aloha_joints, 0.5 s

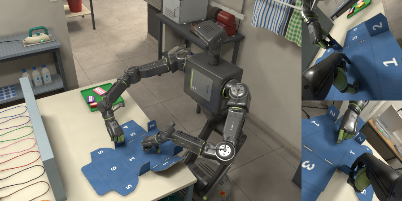R joints 74 31 -82 60 113 -67 -72, 567 -140 46, 3 0 -100, -2 100 0, 0, tips 18 36 106, 20 51 107, 6 46 67, -9 41 57, -21 41 52. L joints 58 31 -77 102 59 -54 5, 441 -1 10, 0 -1 -100, -44 90 -1, 41, tips 15 -9 116, 15 -85 118, 6 -44 74, -10 -40 66, -22 -39 60. Torso joints 458. Base. Camera 1084 892 1180, -47 -65 -60, -81 59 0
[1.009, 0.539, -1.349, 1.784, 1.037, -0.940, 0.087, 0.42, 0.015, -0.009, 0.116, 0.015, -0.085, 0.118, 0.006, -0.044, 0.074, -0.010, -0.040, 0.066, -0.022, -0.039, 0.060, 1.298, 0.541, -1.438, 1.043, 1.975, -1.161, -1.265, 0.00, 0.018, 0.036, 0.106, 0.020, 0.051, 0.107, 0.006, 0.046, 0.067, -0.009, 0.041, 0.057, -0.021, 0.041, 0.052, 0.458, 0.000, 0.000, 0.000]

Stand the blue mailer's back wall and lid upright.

[0.986, 0.543, -1.358, 1.768, 1.030, -0.913, 0.073, 0.26, 0.016, -0.015, 0.117, 0.015, -0.083, 0.119, 0.006, -0.043, 0.074, -0.010, -0.040, 0.066, -0.021, -0.039, 0.060, 1.294, 0.787, -1.502, 1.541, 1.772, -0.837, -1.099, 0.00, 0.020, 0.053, 0.095, 0.022, 0.037, 0.097, 0.006, 0.046, 0.064, -0.010, 0.043, 0.055, -0.021, 0.041, 0.051, 0.457, 0.000, 0.000, 0.000]
